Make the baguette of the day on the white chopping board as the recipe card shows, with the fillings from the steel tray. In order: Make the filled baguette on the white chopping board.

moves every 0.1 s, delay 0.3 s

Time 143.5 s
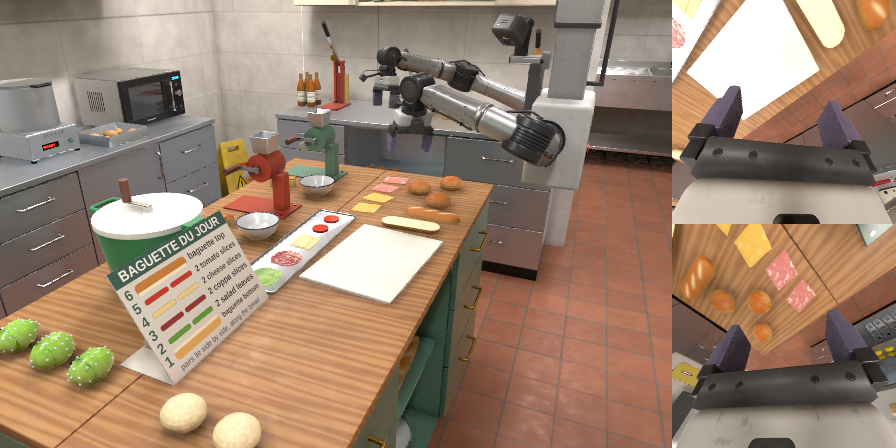C524 R548598748494599489449506586094e627574774 L552601610492599514597505522094e616578554

hold
R500499500 L500499500
R500496500e500496500 L500496500e500496500
R500492500e500492500 L500492500e500492500
R500488500e500488500 L500489500e500489500
R500485500e500485500 L500486500e500485500
R500482500e500481500 L500481500e500481500
R500478500e500479499 L500477500e500478500
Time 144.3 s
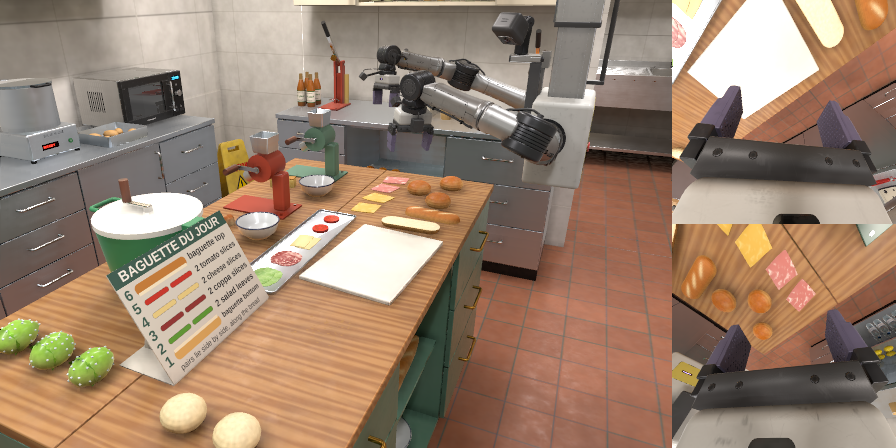C524 R548596748494599489449506586094e627572774 L552599610492599514597504522094e616576554

R500475500e500478498 L500475500e500476501
R500475500e500478498 L500476500e500476501
R499477500e500478499 L500477500e500477500
R500478500e500478499 L500478500e500478500
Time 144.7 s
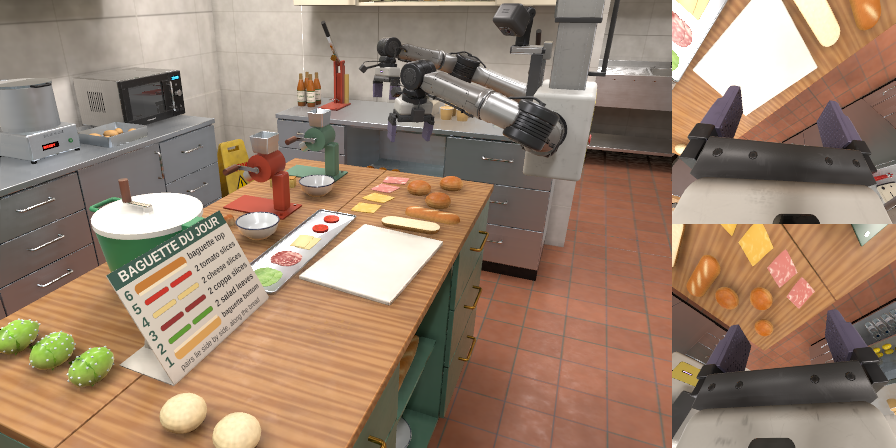C524 R548588748494599489449506586094e627565773 L552591610492599514597504522094e616569554

R500480500e500479500 L500479500e500480500
R500480500e500480500 L500480500e500480500
R500481500e500480501 L500481500e500480500
R500480499e500480500 L500480500e500479500
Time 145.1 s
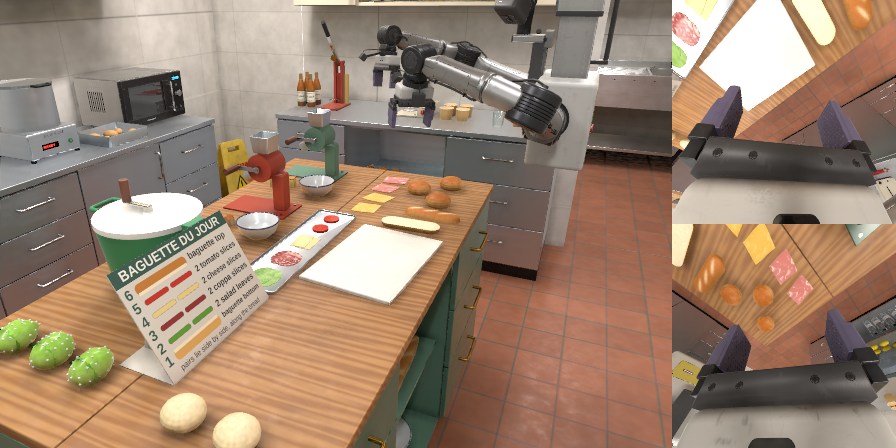C524 R548578748494599489449506586094e627555773 L552581610492599514597504522094e616559554

R500480500e500480500 L500480500e500480500
R500480500e500480500 L500479500e500480500
R500480500e500480500 L500480500e500481500
R500480500e500480500 L500480500e500480500
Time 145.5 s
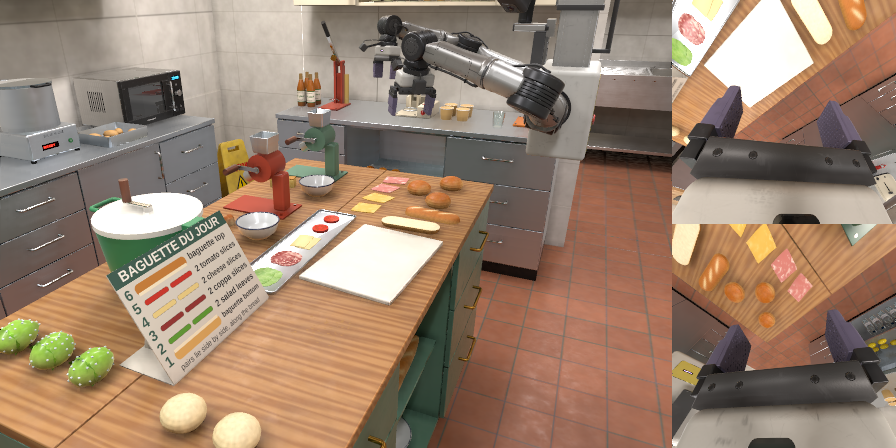C524 R548570748494599489449506586094e627547773 L552573610492599514597504522094e616550554

R500480500e500480500 L500481500e500480500
R500480500e500480500 L500480500e500480500
R500480500e500480500 L500480500e500480500
R500480500e500480500 L500480500e500480500
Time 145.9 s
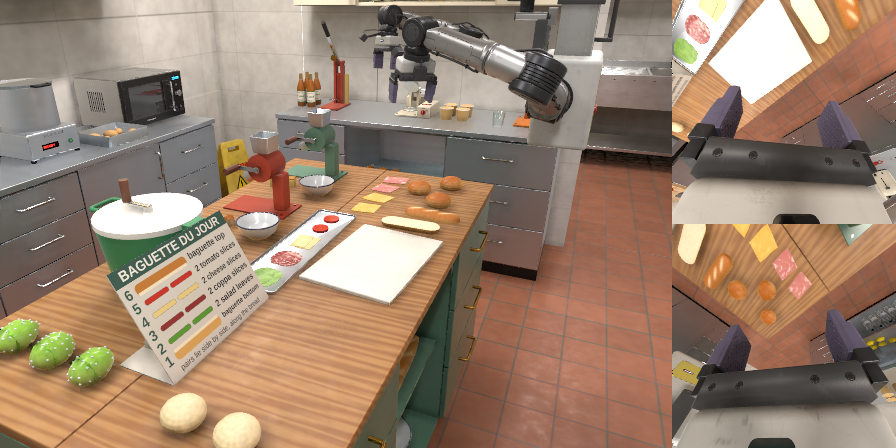C524 R548561748494599489449506586094e627538773 L552564610492599514597504522094e616542554

R500480500e500480500 L500480500e500480500
R500480500e500480500 L500480500e500480500
R500480500e500480500 L500480500e500480500
R500480500e500480500 L500480500e500480500
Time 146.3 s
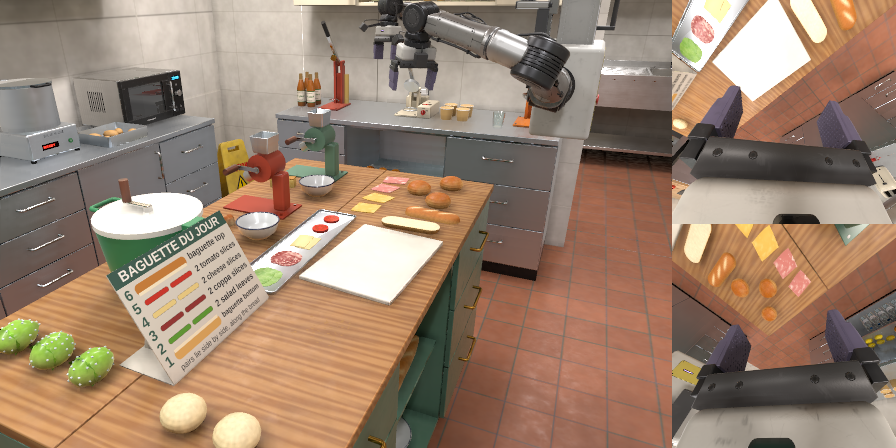C524 R548553748494599489449506586094e627530773 L552556610492599514597504522094e616534554

R500481500e500480500 L500481500e500480500
R500481500e500481500 L500481500e500481500
R500481500e500481500 L500481500e500481500
R500481500e500481501 L500481500e499482500
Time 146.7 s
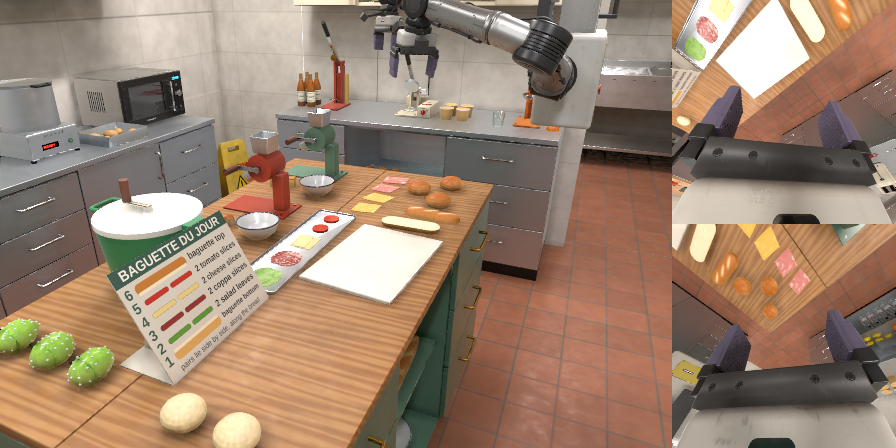C524 R548544748494599489449506586094e627522773 L552548610492599514597504522094e616525554

R500480500e500480501 L500480500e499480500
R500478500e500479500 L500478500e500478500
R500479500e500479500 L500479500e500479500
R500479500e500479500 L500479500e500479500
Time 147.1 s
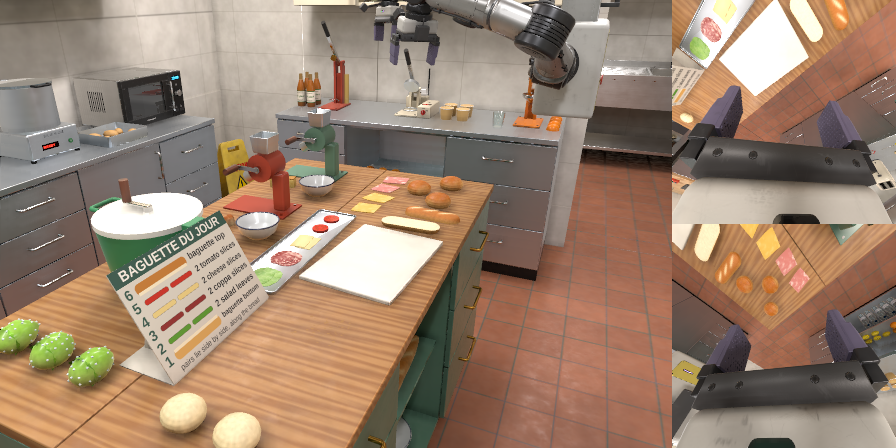C524 R548536748494599489449506586094e627513773 L552540610492599514597504522094e616517554

R500480500e500479500 L500480500e500479500
R500479500e500479500 L500479500e500479500
R500480500e500479500 L500480500e500480500
R500479500e500480500 L500479500e500480500
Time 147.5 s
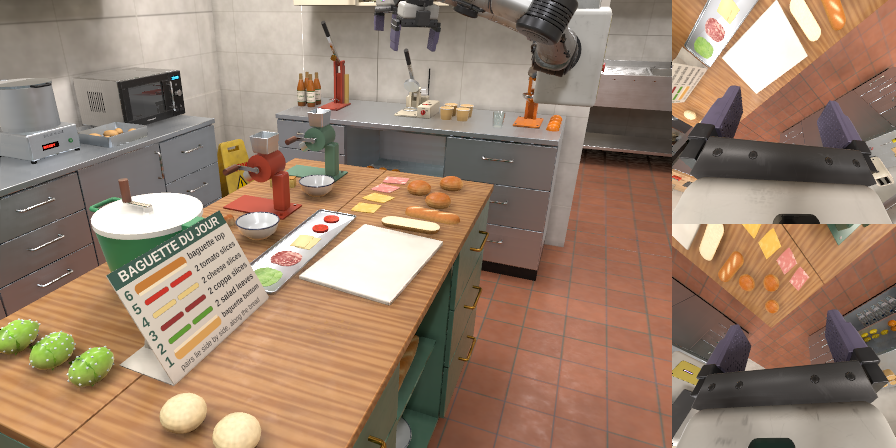C524 R548528748494599489449506586094e627505773 L552531610492599514597504522094e616508554

R500481500e500480500 L500481500e500480500
R500483500e500482502 L500483500e499482499
R500487500e500484503 L500487500e499486498
R500491500e500489502 L500491500e499491499
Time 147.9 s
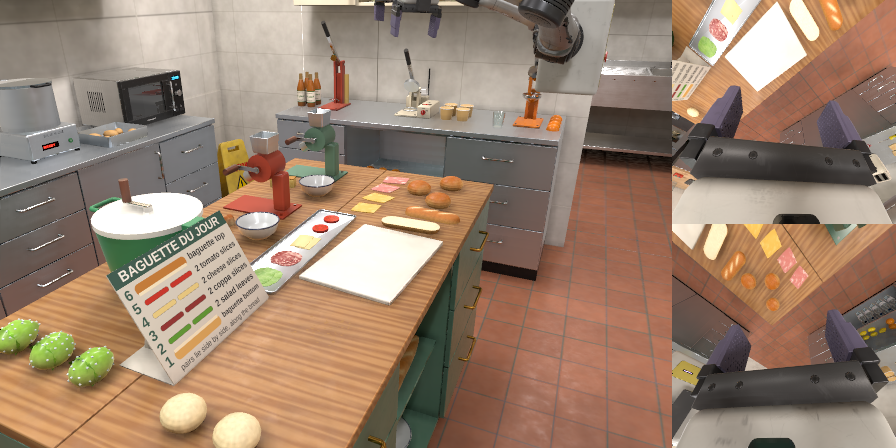C524 R548519748494599489449506586094e627496773 L552522610492599514597504522094e616500554

R500496500e500495501 L500496500
hold
hold
hold
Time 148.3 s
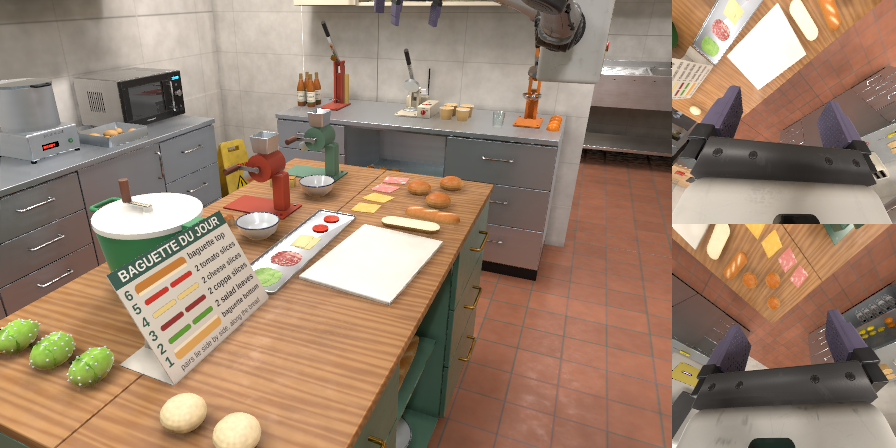C524 R548513748494599489449506586094e627489774 L552516610492599514597505522094e616494554

B500501501
B500505504
B500512508
B500519513
B500525518
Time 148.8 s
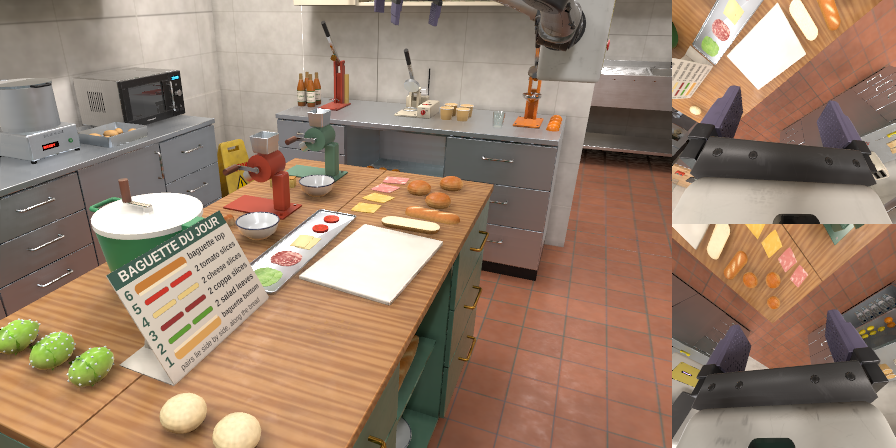C524 R548513748494599489449506586094e626489774 L552516610492599514597504522094e616493554

B500531522
B501537525
B502543529
B503548533
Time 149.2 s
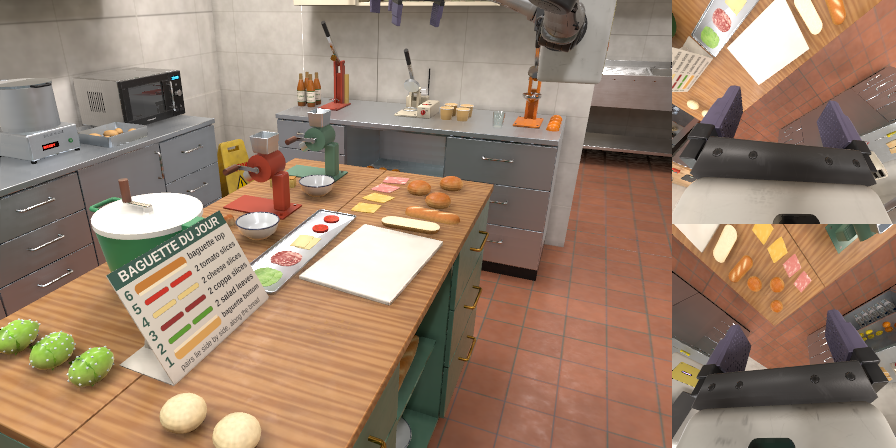C524 R542513737494599489446506584094e620489765 L552516599492599513597504526094e618493545

B505553537
B507558540
B509562542
B511565544
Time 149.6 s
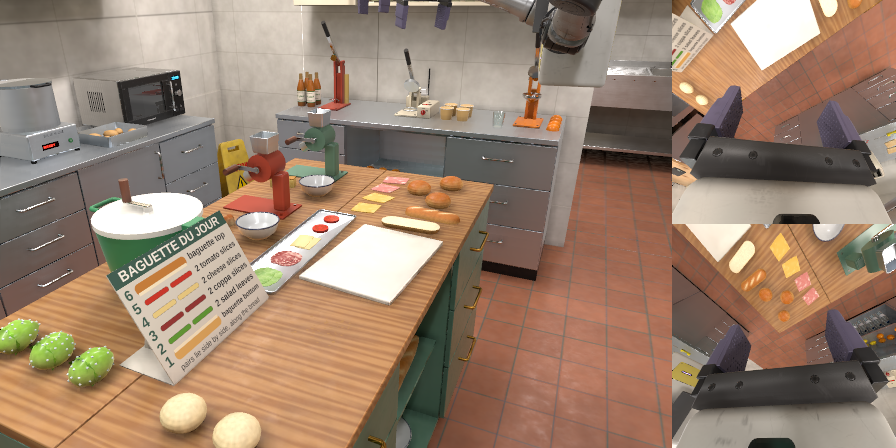C524 R531513709496599488439506579094e606489743 L551516572491599513594504534094e621493524

B514568546
B517570548
B519571549
B522571549
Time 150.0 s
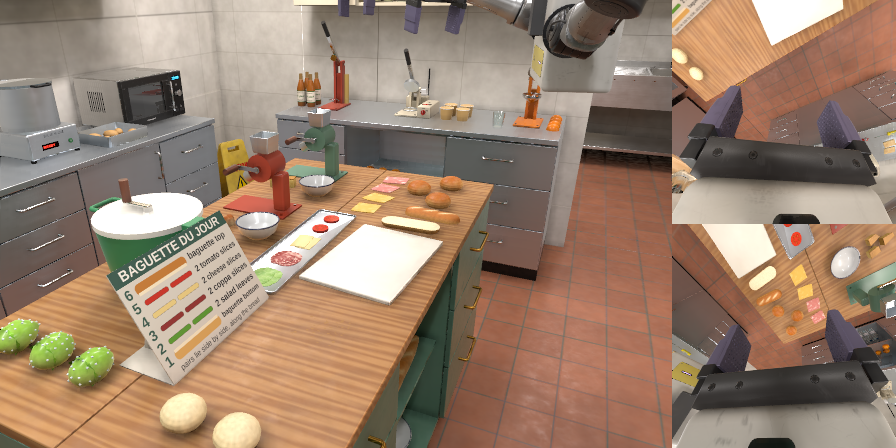C524 R514513667497599488430506571094e585489710 L551516534489599512589505545094e627493494

B526571549
B528570549
B529568549
B531565548
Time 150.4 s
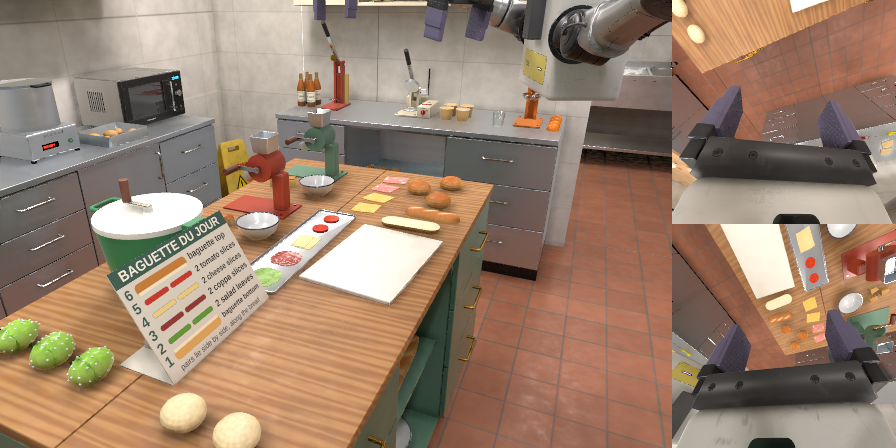C524 R499513617499599488421507561094e562489670 L554516490488599510582504557094e635494462

B533562546
B533558545
B533554542
B533549540
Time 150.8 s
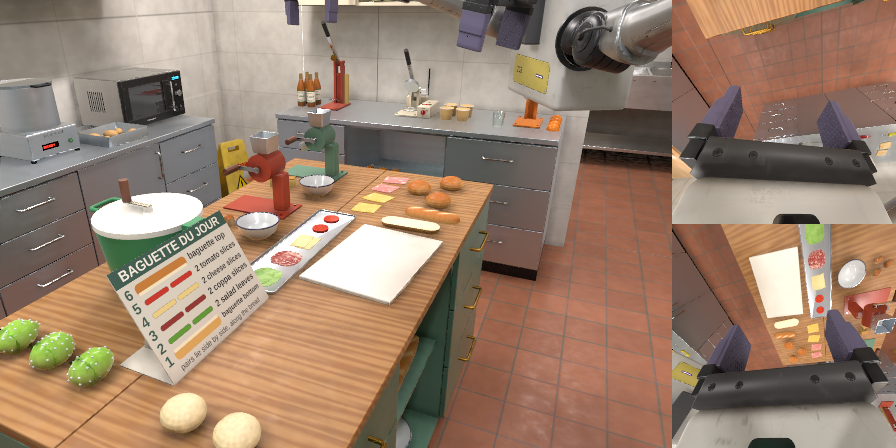C524 R486513566501599488413506549094e541489628 L559516449486599508573504568094e642494432

B532544537
B529539534
B526534530
B524529526
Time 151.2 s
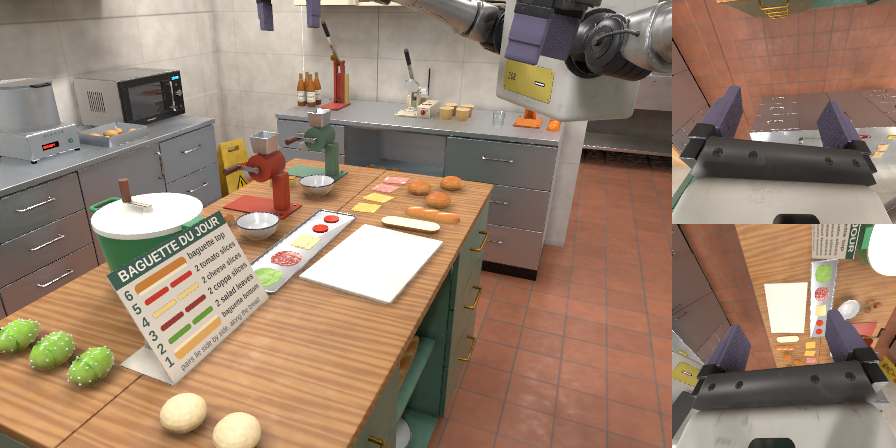C524 R477513522502599488407506537094e524489590 L564516415485599506564505577094e649494409

B521524522
B517519517
B513514513
B509509509
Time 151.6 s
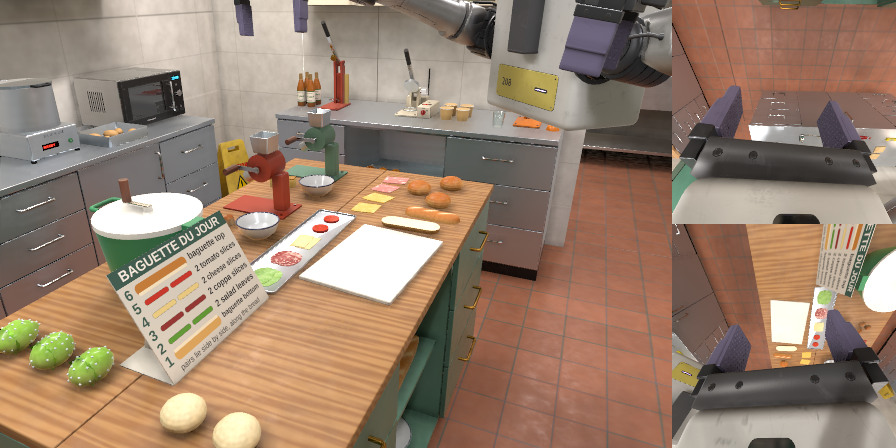C524 R473513491503599488404506529094e514489563 L569516392485599505557505582094e655493394

B505504505
hold
hold
hold
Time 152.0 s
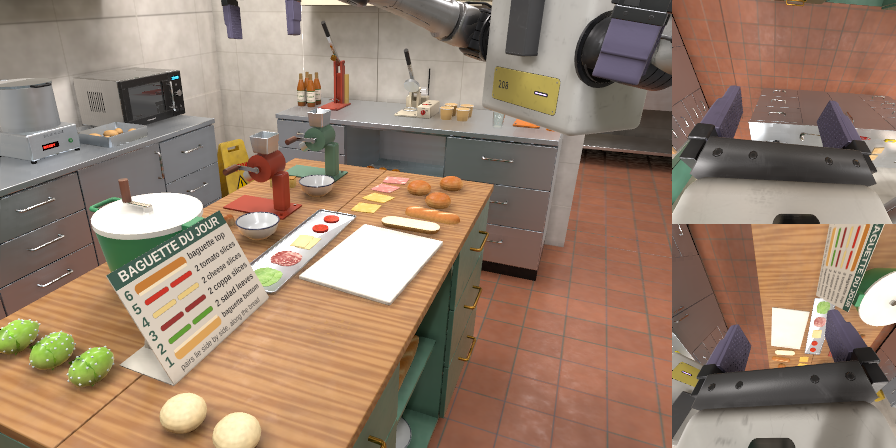C524 R471513477503599488403506525094e509489551 L572516382485599504553505585094e657493388

hold
hold
hold
R500502499499499500500
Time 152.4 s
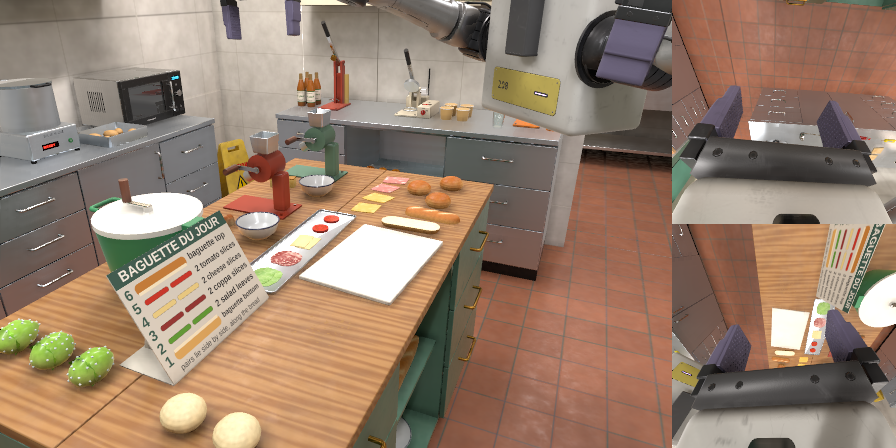C524 R471513477504599488403506525094e509489550 L572516382485599504553504585094e657493388

R499504498497499499500
R499507497496498499500
R498510496494498499500
R498512494493497498500
R498514493491497497500e494509509
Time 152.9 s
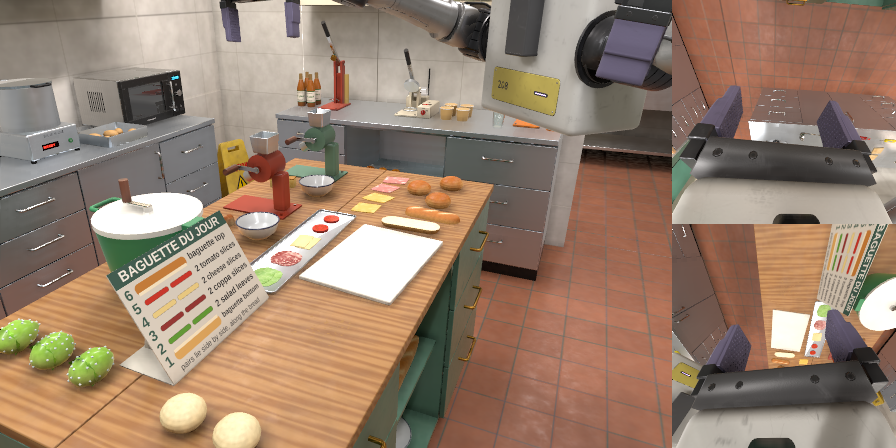C524 R471514476504599486403508523094e508490551 L572516382485599504553505585094e657493388

R499516492489496497500e493510512
R498517492487496497500e491514514
R499519491486496497500e490518514
R500519491484497497500e489519517
